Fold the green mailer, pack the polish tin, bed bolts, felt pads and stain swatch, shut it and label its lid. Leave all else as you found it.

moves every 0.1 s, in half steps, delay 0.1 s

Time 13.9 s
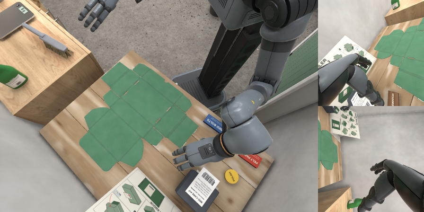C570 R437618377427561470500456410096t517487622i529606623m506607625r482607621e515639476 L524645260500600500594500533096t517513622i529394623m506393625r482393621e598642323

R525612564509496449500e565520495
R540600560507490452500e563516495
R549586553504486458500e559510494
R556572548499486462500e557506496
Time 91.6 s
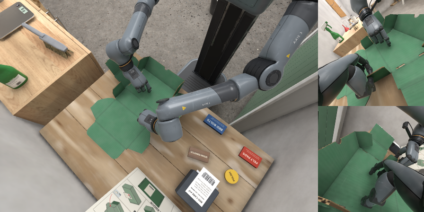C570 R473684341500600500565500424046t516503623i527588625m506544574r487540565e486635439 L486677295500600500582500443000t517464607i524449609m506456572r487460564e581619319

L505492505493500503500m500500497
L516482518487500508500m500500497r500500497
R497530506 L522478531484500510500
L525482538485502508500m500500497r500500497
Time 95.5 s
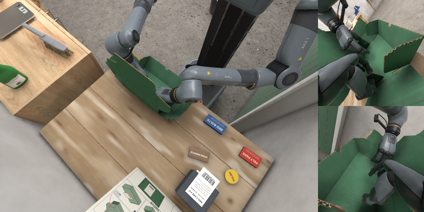C570 R475674343499600500565501424030t517514623i526578625m506544573r487541564e485635442 L499679318486597479583500444000t518469608i524453606m506454561r486457556e610635328

R542466557481496479500t500488490i502511487 L500530498
R551488570477494475500t500488487i502512488
R554500576474494472500t500503495i500502500e568520589 L500532498
R556506577474494470500t500512497i499490498m500500497r500500497e578516588
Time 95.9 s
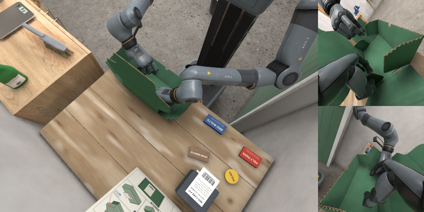C570 R484664354511599487566483427029t517515614i527577612m506544574r487540566e490637456 L499679318486597479582500443000t518469608i524453606m506454561r486457556e610635328

R554512572474494472500t500500497i500500497m500500501r500500501e580510578
R544534559477494475500i500501494m500500501r500500501
R530560543483496479500
R511584520490498486500i500502500
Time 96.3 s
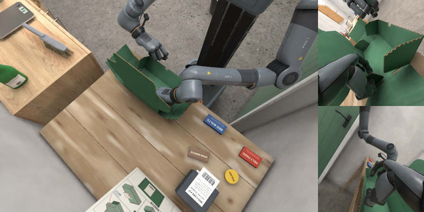C570 R496666369530590469563457435023t518519609i526574609m506544574r487540566e507639473 L499679318486597479582500443000t518469608i524453606m506454561r486457556e610635328

R492588497
R476550472
R464504458
R464486456
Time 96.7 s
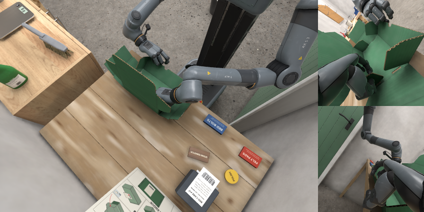C570 R497680370535587465561450439027t518516608i527577609m506544574r487541567e510641472 L499679317486597479582500443000t518469608i524453607m506454561r486457556e610635328

R467484463t497500500
R472492468m500500501
R477490475t496500500 L500534500
R491464495
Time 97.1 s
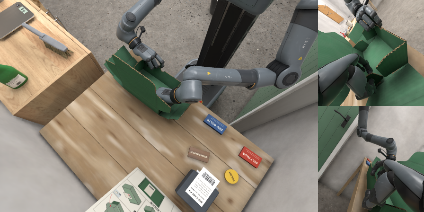C570 R491676363534587465561451438028t519516608i527576609m506544574r487541567e504641466 L498679317486597479582500443000t518469608i524453607m506454561r486457556e610635328

R498432516500500498500m500499501
R479428533498506498500
R453442544498510498500
R431458547497514495500t501500500m500500499
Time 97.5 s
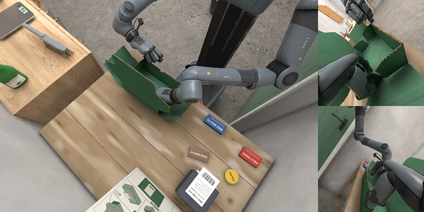C570 R489664366534587464560450437027t516516608i527576609m506543576r487541567e503640469 L498679317486597479583500443000t518469608i524453607m506455560r486457556e610635328

R421470547497516495500 L502532500
R415476544497516495500
R415480544497516495500t501500500
R413488544497518495500
